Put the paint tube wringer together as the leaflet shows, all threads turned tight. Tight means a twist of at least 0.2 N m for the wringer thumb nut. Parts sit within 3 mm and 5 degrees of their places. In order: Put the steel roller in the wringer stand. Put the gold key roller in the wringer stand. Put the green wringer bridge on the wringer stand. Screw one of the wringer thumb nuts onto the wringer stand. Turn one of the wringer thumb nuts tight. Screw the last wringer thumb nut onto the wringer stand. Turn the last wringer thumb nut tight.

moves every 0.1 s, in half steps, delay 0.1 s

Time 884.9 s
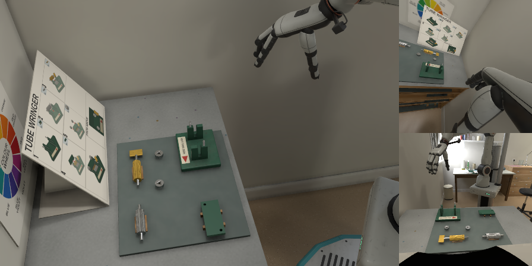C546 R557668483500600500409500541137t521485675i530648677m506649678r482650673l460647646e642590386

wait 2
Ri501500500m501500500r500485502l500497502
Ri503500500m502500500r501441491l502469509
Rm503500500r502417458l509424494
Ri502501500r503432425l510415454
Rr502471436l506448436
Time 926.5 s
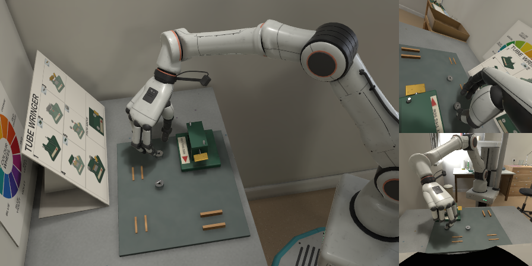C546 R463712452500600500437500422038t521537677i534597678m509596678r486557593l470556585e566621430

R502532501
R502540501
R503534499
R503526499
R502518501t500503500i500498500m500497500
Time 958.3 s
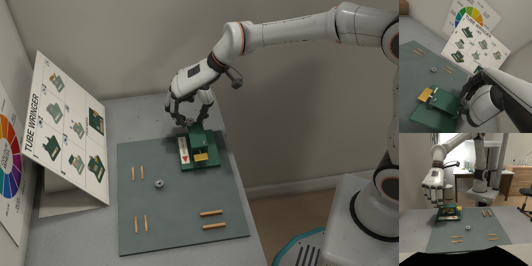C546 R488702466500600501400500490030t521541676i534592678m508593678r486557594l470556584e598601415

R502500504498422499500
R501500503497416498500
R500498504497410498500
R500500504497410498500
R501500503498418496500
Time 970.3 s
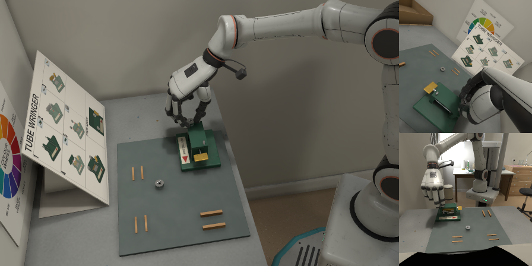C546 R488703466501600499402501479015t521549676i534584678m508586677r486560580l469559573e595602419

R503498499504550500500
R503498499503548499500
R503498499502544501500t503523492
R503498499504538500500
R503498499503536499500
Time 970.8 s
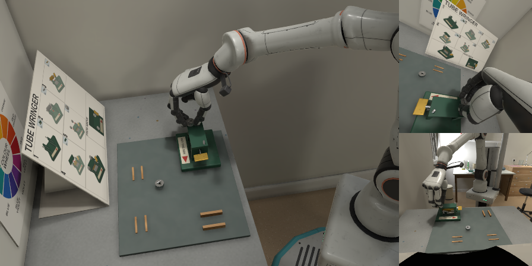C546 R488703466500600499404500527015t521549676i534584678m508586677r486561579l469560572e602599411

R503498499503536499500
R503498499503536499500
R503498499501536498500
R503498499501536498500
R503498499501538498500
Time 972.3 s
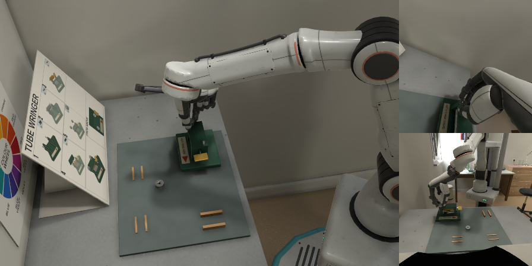C546 R487703466498600500530500596015t521549676i534584678m508586677r486561579l469560572e579607409

R501498503498592496500
R501498503497592498500
R503498502497588501500
R503498502497584501500
R503498502496570500500
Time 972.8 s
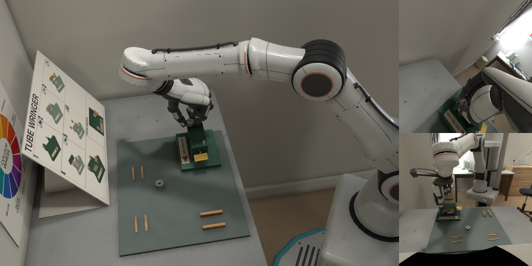C546 R487703466499600502592500539015t521549676i534583678m508586677r486561579l469560572e557624418

R503498502496550500500
R502498501497530501500
R503498499497512501500
Rt501512497i499494498m500494498
Rt501500500i500500501m500499500
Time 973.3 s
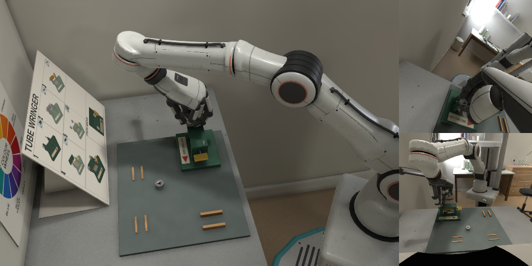C546 R487703467500600501600500498015t520549676i534583678m508586677r486561579l469560572e551634425

R501498498500500500500t500499500i500501500m500501500
Rt500499500i500501500m500501500
Rt500498499i500502499m500502499
R503498499i499502499m500502499
Rt500495500i499507499m500505499r500498505l501498505
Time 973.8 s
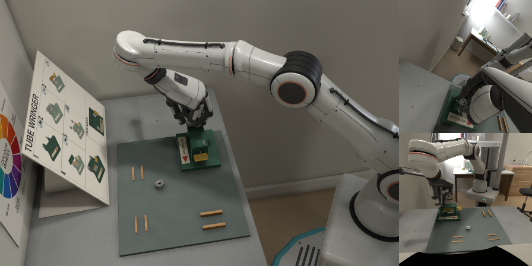C546 R487703467500600500600500498020t521546676i534586678m508589678r486561579l469560572e550635425

Ri499507500m500504500l500499505
Rt501497501m501501501r500498510l501497508
R504498500500488500500i500500501r500498507l500499505
R504496500500470500500r500500505l500500502
R503496499499450502500r500500503l501500502
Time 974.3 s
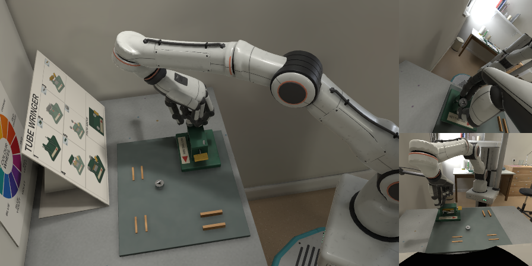C546 R487703467500600500600500501031t521541676i533594678m509592678r486558589l469557580e551634425

R501496498499432502500r500500503l501500502
R502496497500420500500
R502496497502414501500r500499502l500499502
R502496497502410501500
R504496498502408501500
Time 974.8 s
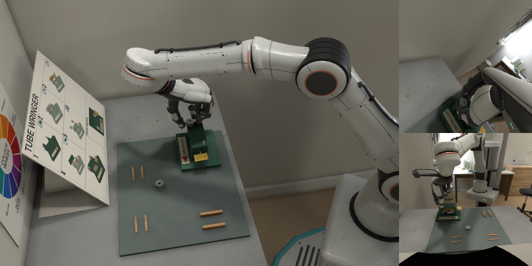C546 R487703466500600499579501562030t521541676i533592678m509592678r486557593l469557583e562619415

R504496498502406501500l501499501
R504496498501408503500
R505496499501408503500
R507496500501408503500
R507496500501410503500
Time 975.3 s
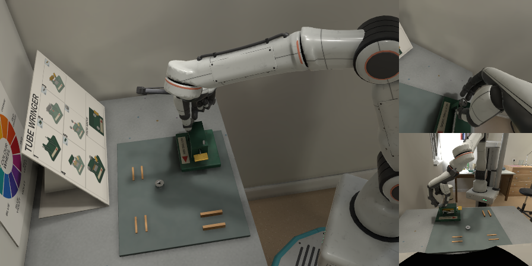C546 R487703466501600499503501600030t521541676i533592678m509592678r486557594l470555584e585604408

R505494499500422504500
R506496501500434504500
R506496501501442503500
R505496503501452503500
R503496502498460503500
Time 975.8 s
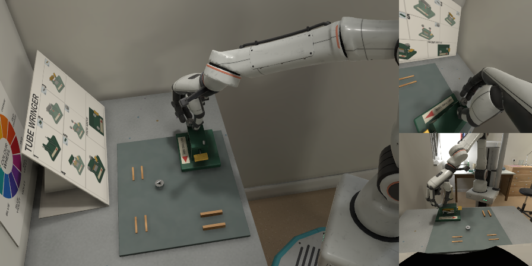C546 R488703465501600500437501577030t521541676i533592678m509592678r486557594l470555584e601599407

R502498504498462503500
R504498505499462502500
R505498503499464502500
R503498502499464502500
R503500502499464502500
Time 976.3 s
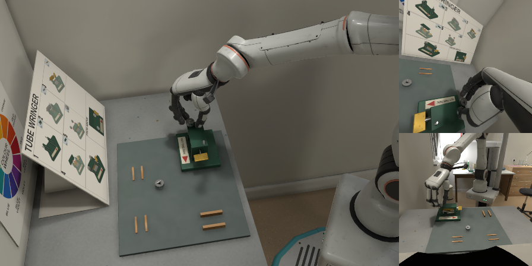C546 R488702466500600500413500549030t521541676i533592678m509592678r486557594l470555584e603599408

R502500504499464502500
R502498504499464502500
R502498501497462501500
R502498501498456499500
R501498503497450501500
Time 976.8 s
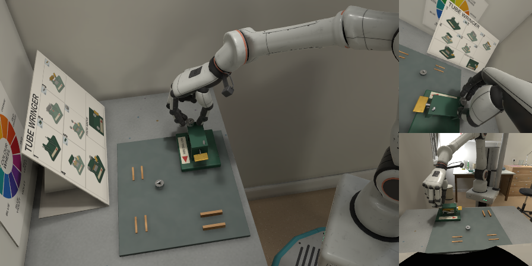C546 R488702466500600501401500516030t521541676i533592678m509592678r486557594l470555584e601600412

R502498501497446501500
R502500504497438501500
R502498504497428501500
R502500504498420499500
R501500503498412499500
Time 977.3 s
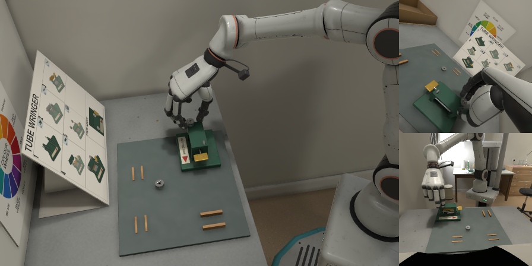C546 R488702466499600501408500461030t521541676i533592678m509592678r486557594l470555584e593604421

R501500503497408498500
R501498503497410498500
R499500502498422496500
R499502502498442496500
R500502500498466496500t500504500i500494500m500495500
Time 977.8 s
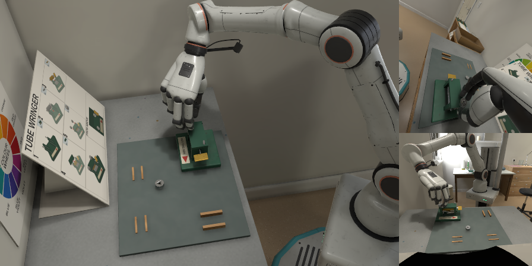C546 R488702467497600501465500406030t521541676i533592678m509592678r486557594l470555584e575617435

R503500499498486496500t500510500
Rt500504500i500493499m500495500
R502500501499500497500t500504500i500494499m500500499
Rt500504499i500496499m500496499
Rt502516495i499492497m499491496r500501496l500501497
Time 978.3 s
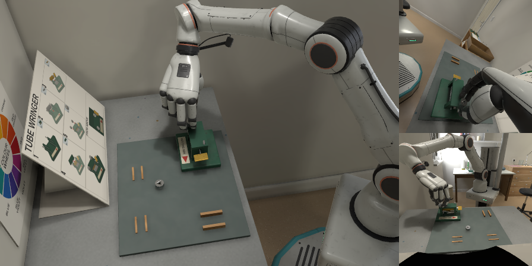C546 R488703467499600500480500402019t521547677i534586678m509588678r486557594l470555584e570622438

Rt503526490i498487495m499486494r500500496l501501496
Rr500500496
Rt502517494i498491497m500490496r500500496l501501496
R503498499500508500500t502518494i497490497r500500496
R503498499500526500500r500501496l500501497
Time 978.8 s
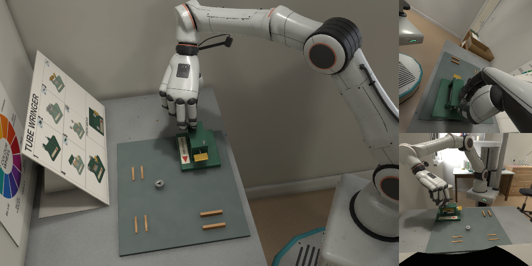C546 R488703467499600500480500402015t522549676i534584678m509587677r486557589l470556580e570622438

R503498499500550500500t502520494m499489496r500501496l500501497
R504498498502574501500t502523492i498488496m499488495r500501496l500501497
R505498499502588501500t503526490i498486495m499487494r499501496l500501497
R504498498501594503500t503527490m499486494r499501497l500501497
R504498498502592504500i497486495r499502498l500501498
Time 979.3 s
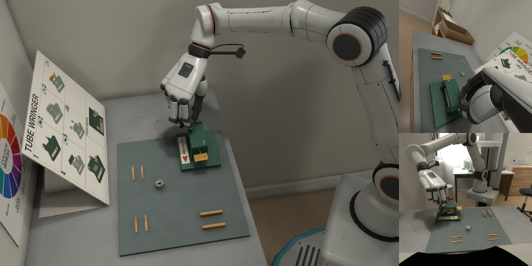C546 R488703467501600499434500425015t521549676i534585678m509587677r486558582l469558574e582611431

R504498498503584502500m500487495r500502498
R504498498503578502500
R504498498503566502500
R504498498503554502500
R503498499503550502500
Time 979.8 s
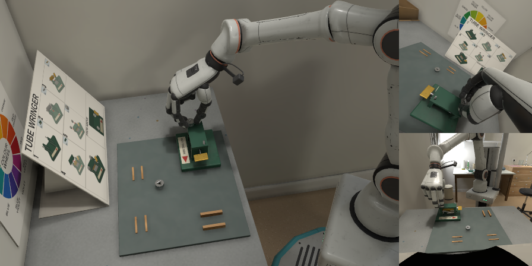C546 R488703466501600499400500492015t522549676i534585678m509586677r486560580l469559572e597601416

R504498498504548500500t502525491r499501499
R503498499503542499500
R503498499502538501500
R503498499503536499500
R503498499503534499500
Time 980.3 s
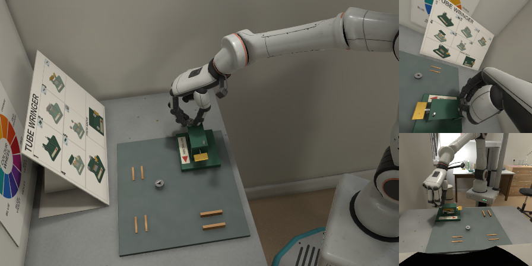C546 R488703466499600499406500534015t522549676i534585678m509586677r485561579l469559572e602599410

R503498499503536499500
R503498499501538498500
R503498499501538498500
R503498499501538498500
R503498499501538498500
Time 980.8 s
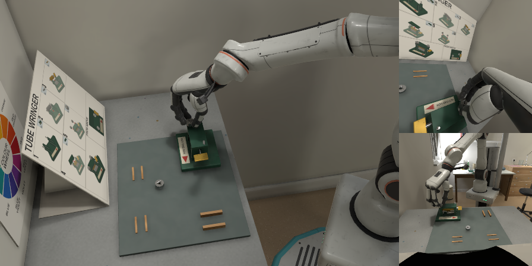C546 R488703466499600500424500565015t522549676i534585678m509586678r485561579l469559572e603599407

R503498499501544498500
R500498500501558498500
R500498500501570498500
R500498500501580498500
R499498502501588498500
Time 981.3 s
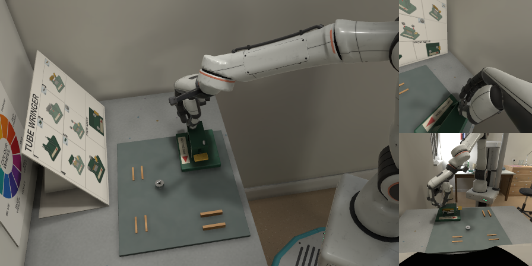C546 R488703466499600500463500593015t522549676i534585678m509586678r485561579l469559572e596600407

R499498502499592497500t502524491i497487495m499488495
R501498503499592497500
R501498503499592497500
R502498501499592497500
R502498501497592498500t503527491i498488496
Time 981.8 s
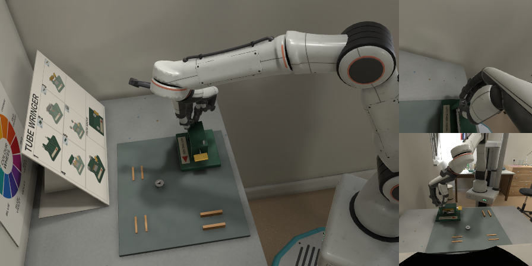C546 R487703466499600501547500588015t521548676i533584677m508586677r485561579l469559572e574610410

R503498502497592498500
R503498502497590498500
R503500502496582500500t508526491i498490497
R504502500496570500500t508524492i498492497
R504502498496552500500t509522492
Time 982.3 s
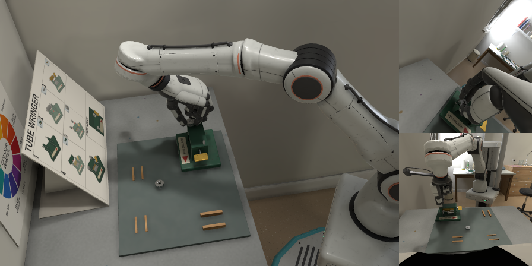C546 R487702467499600501597501524014t517549676i534581677m508587678r485561579l469559572e554628421

R502502497497530501500t509521493i498494497m500487494
R502504497t509519494i498494498m500488495
Rt504509498i499497499m500493498
R502504497496502500500t500499500i500499500m499499500
Rt500499500i500501500m499500500
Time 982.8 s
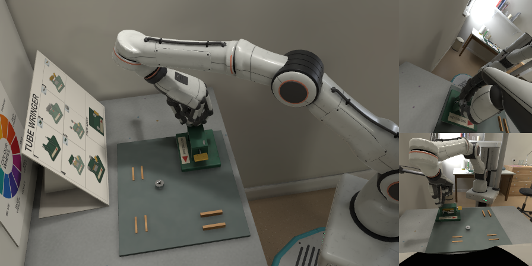C546 R487702467499600501600501499014t517550675i533582677m509589679r485561579l469559572e551634425

Rt500499500i500502500m499501499
R502504497498498499500t501498500i500502500m500502499
Rt501497500i500503500m500503500
Rt503494500i500507500m500504500r501497504l500499502
Rt504495501i500508501m500501500r500497509l501497507
